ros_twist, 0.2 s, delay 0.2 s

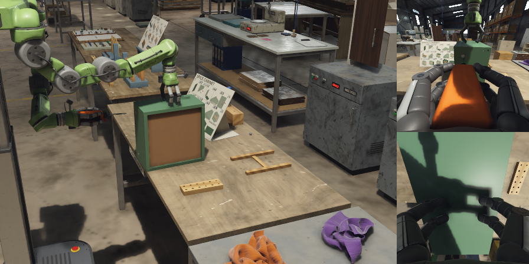R 651 -60 303, 2 0 -100, 9 -100 0, 55, tips 18 -36 136, 18 36 136, -18 36 136, -18 -36 136. L 314 -41 272, 99 10 -4, 10 -100 -1, 34, tips 19 26 146, 18 -24 146, -18 -25 146, -18 26 146. Base. Camera 116 -1991 988, 30 87 -39, 94 -33 0

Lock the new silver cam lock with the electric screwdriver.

right_twist: {linear: {x: 0.000, y: 0.000, z: 0.000}, angular: {x: 0.00, y: 0.00, z: 0.00}}
right_gripper: {position: 0.060}
right_thumb: {thumb_x: 0.000, thumb_y: 0.000, thumb_z: 0.000}
right_index: {index_x: 0.000, index_y: 0.000, index_z: 0.000}
right_middle: {middle_x: 0.000, middle_y: 0.000, middle_z: 0.000}
right_ring: {ring_x: 0.000, ring_y: -0.005, ring_z: 0.002}
left_twist: {linear: {x: 0.005, y: 0.001, z: -0.002}, angular: {x: 0.00, y: 0.00, z: 0.00}}
left_gripper: {position: 0.019}
left_thumb: {thumb_x: 0.000, thumb_y: 0.000, thumb_z: 0.000}
left_index: {index_x: 0.000, index_y: 0.000, index_z: 0.000}
left_middle: {middle_x: 0.000, middle_y: 0.000, middle_z: 0.000}
left_ring: {ring_x: 0.000, ring_y: 0.000, ring_z: 0.000}
cmd_vel: {linear: {x: 0.000, y: 0.000}, angular: {z: 0.00}}
